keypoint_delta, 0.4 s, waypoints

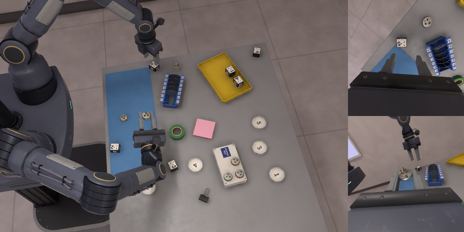R -185 1174 655, -15 -1 99, 96 25 14, 31. L -181 1224 954, 0 100 -1, 74 0 -67, 51. Base. Camera 1326, -6 87 48, 100 7 0

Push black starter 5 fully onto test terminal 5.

R500500500513503502488497499 L501534524504500506496499497 B500500500
